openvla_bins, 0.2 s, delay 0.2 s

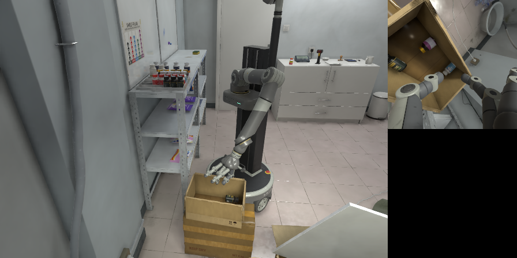R 165 316 1418, -45 88 16, -68 -22 -70, 40, tips 0 -33 176, 30 124 157, 0 30 178, -30 123 158. Base. Camera 1577, -3 -89 -46

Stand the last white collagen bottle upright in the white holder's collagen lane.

133 133 130 113 170 118 67 128 128 128 128 128 128 128 128 128 128 128 128 128 128 128
